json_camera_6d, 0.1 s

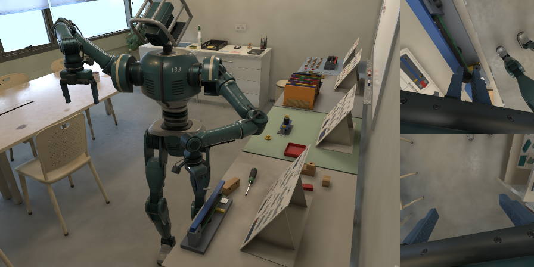R -463 -130 1240, 3 89 46, 98 6 -18, 110. L -5 215 1239, 14 88 44, -44 -34 83, 16. Base. Camera 925, -3 -89 -46
{"right": {"position": [-0.463, -0.130, 1.240], "rotation": [0.188, -0.459, 0.868, 0.982, 0.058, -0.182], "gripper": 0.110}, "left": {"position": [-0.005, 0.215, 1.239], "rotation": [-0.884, 0.316, -0.343, -0.444, -0.342, 0.828], "gripper": 0.016}, "base": [0.000, 0.000, 0.000]}

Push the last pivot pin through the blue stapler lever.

{"right": {"position": [-0.463, -0.130, 1.240], "rotation": [0.188, -0.460, 0.868, 0.982, 0.056, -0.183], "gripper": 0.110}, "left": {"position": [-0.051, 0.232, 1.208], "rotation": [-0.972, 0.231, -0.043, -0.133, -0.389, 0.911], "gripper": 0.010}, "base": [0.000, 0.000, 0.000]}
